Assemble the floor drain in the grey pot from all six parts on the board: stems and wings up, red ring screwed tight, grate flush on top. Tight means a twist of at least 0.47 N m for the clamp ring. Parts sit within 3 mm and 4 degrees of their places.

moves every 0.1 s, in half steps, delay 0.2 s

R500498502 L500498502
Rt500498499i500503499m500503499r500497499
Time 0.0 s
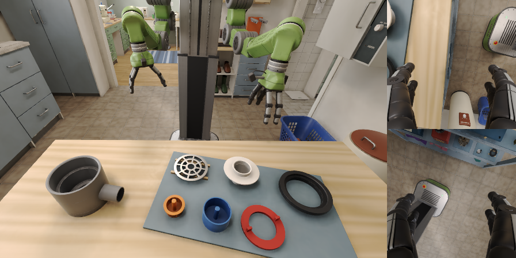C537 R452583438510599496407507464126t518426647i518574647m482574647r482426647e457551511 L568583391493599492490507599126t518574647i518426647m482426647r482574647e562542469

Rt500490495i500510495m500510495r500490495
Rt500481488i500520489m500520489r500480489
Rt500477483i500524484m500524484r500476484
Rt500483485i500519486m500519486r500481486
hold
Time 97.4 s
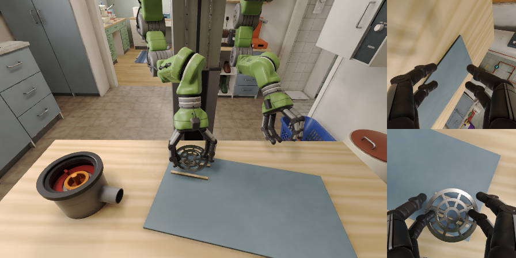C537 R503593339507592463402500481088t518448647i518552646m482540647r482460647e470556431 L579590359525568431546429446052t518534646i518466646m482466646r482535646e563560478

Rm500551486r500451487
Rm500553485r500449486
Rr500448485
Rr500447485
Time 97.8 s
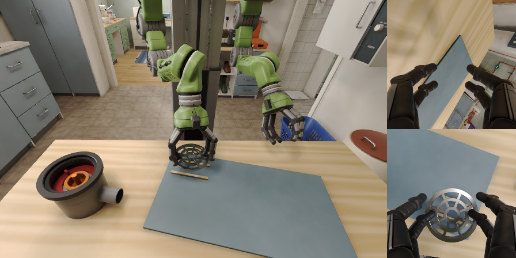C537 R503592339507593463402500481088t518448647i518552646m482540647r482460647e471555431 L579590359525568431546429446052t518534646i518466646m482466646r482535646e563560478

hold
hold
hold
hold
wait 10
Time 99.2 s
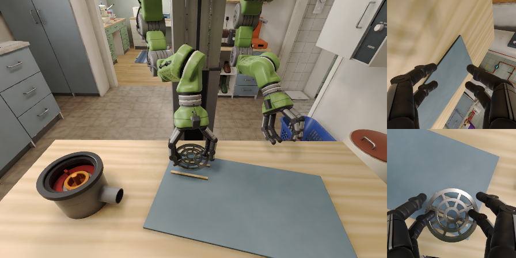C537 R503592339507593463402500481088t518448647i518552646m482540647r482460647e471555431 L579590359525568431546430446052t518534646i518466646m482466646r482535646e563560478

hold
R492488496e502504490 Le500512498
R482474488500504498500
R462450474500508498500
R443430461500512500500
R425430455500514502500
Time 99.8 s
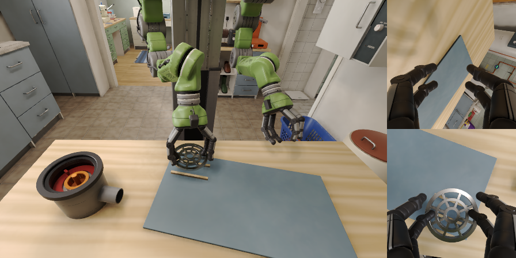C537 R500589337507592463401500483088t518448647i518552646m482540647r482460647e471555428 L579590359525568431546430446052t518534646i518466646m482466646r482535646e563561477

R415444453502516500500
R403464453500518500500
R397480457500518502500
R392494465500520502500
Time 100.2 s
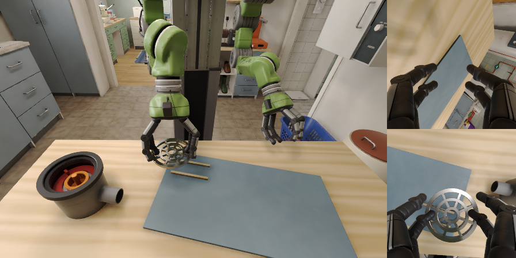C537 R484577327503593462400501493088t518448647i518552646m482540647r482460647e469549419 L579590359525568431546430446052t518534646i518466646m482466646r482535646e563561477

R390496469500520500500
R388496477500520500500
R388496483500520502500
R388498493498520502500
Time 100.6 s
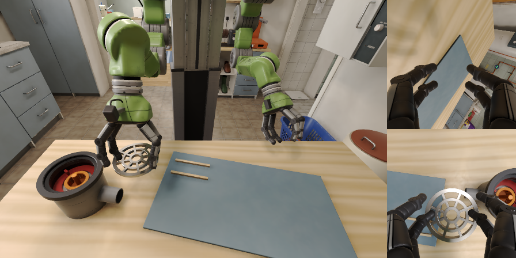C537 R461576319498593463400501507088t518448647i518552646m482540647r482460647e464548413 L579590359525568431546430446052t518534646i518466646m482466646r482535646e563561478

R390498499498520502500
R404498505500518502500
R424496509500516502500
R454494507500510502500
